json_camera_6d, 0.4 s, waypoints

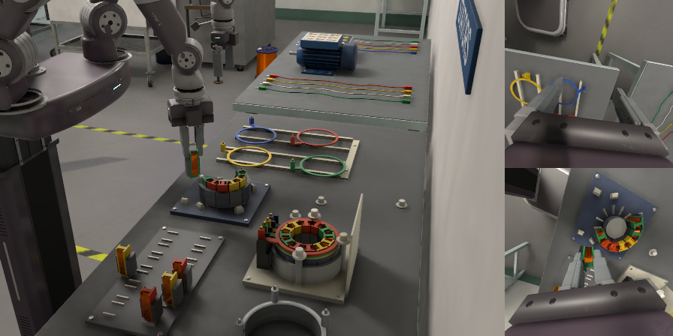R -139 -41 1244, 0 89 46, 95 -14 27, 21. L -90 -320 1712, 1 89 46, 30 -44 85, 94. Base. Camera 687, -1 -89 -46
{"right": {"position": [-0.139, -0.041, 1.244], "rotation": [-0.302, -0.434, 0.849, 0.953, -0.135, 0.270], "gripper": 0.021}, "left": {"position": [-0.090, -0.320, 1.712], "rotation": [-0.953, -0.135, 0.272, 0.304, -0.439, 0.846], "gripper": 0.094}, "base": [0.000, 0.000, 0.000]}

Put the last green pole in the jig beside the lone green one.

{"right": {"position": [-0.123, -0.057, 1.293], "rotation": [0.033, -0.459, 0.888, 0.999, 0.012, -0.031], "gripper": 0.013}, "left": {"position": [-0.090, -0.320, 1.712], "rotation": [-0.953, -0.134, 0.273, 0.304, -0.438, 0.846], "gripper": 0.094}, "base": [0.000, 0.000, -0.001]}
